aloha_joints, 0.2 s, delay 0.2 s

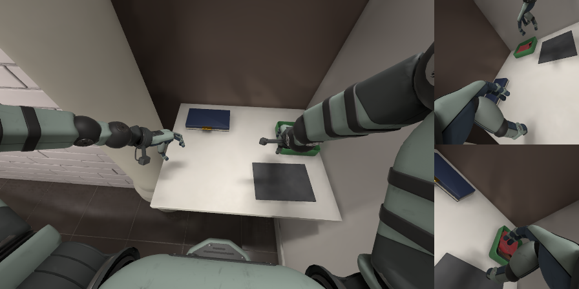R joints 146 -2 10 125 17 18 20, 501 -192 178, 7 -1 -100, 97 -22 7, 60, tips 13 3 104, 20 76 105, 5 75 105, -8 34 55. L joints 148 45 7 127 0 -1 -60, 439 187 175, -3 -20 -98, -80 59 -9, 60, tips 13 -3 104, 20 -76 106, 5 -75 105, -8 -34 56. Torso joints 789. Base. Head 5 54. Camera 127 7 672, 58 5 -81, 8 -100 0
[2.582, 0.785, 0.121, 2.222, -0.005, -0.023, -1.041, 0.74, 0.013, -0.003, 0.104, 0.020, -0.076, 0.106, 0.005, -0.075, 0.105, -0.008, -0.034, 0.056, 2.549, -0.032, 0.166, 2.183, 0.303, 0.312, 0.344, 0.74, 0.013, 0.003, 0.104, 0.020, 0.076, 0.105, 0.005, 0.075, 0.105, -0.008, 0.034, 0.055, 0.789, 0.000, 0.000, 0.000, 0.080, 0.949]

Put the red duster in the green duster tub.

[2.580, 0.784, 0.123, 2.220, -0.005, -0.023, -1.040, 0.75, 0.013, -0.003, 0.104, 0.020, -0.076, 0.106, 0.005, -0.075, 0.105, -0.008, -0.034, 0.056, 2.613, -0.101, 0.251, 2.264, 0.342, 0.324, 0.436, 0.74, 0.013, 0.003, 0.104, 0.020, 0.075, 0.105, 0.005, 0.076, 0.105, -0.008, 0.034, 0.055, 0.789, 0.000, 0.000, 0.000, 0.080, 0.949]
